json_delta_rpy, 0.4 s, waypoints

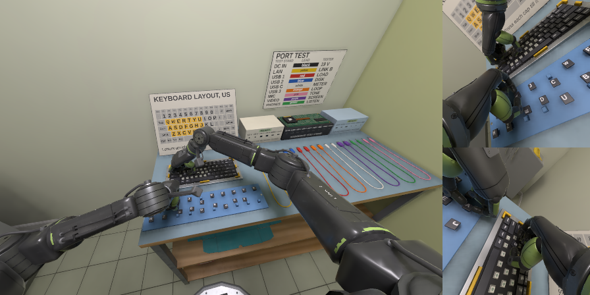R 553 56 9, 6 -2 -100, 12 99 -1, 14, tips 17 26 106, 17 67 107, 7 43 74, -10 40 66, -21 39 59. L 426 84 6, -1 -1 -100, -100 2 1, 4, tips 18 -33 107, 18 -59 108, 6 -45 63, -10 -43 56, -22 -41 51. Base. Camera 106 -17 515, 75 -16 -64, -20 -98 0

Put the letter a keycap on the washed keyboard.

{"right": {"position": {"x": -0.1, "y": -4.9, "z": 4.9}, "rotation": {"roll": 0.6, "pitch": 3.2, "yaw": 4.8}, "thumb": {"thumb_x": -0.6, "thumb_y": 0.0, "thumb_z": 0.5}, "index": {"index_x": -0.2, "index_y": -0.2, "index_z": -0.1}, "middle": {"middle_x": 0.0, "middle_y": 0.5, "middle_z": -0.7}, "little": {"little_x": -0.4, "little_y": 0.0, "little_z": -0.6}}, "left": {"position": {"x": 0.1, "y": 0.2, "z": -0.4}, "rotation": {"roll": 0.1, "pitch": 0.0, "yaw": 0.0}, "grip": 0.00, "thumb": {"thumb_x": -1.0, "thumb_y": -6.0, "thumb_z": -4.0}, "index": {"index_x": 1.2, "index_y": 7.1, "index_z": -3.5}, "middle": {"middle_x": 0.0, "middle_y": 0.4, "middle_z": 0.4}, "ring": {"ring_x": -0.1, "ring_y": -0.3, "ring_z": -0.2}, "little": {"little_x": 0.5, "little_y": 0.3, "little_z": 0.4}}, "base": {"forward": -0.1, "left": -0.2, "turn_left": 0.0}}
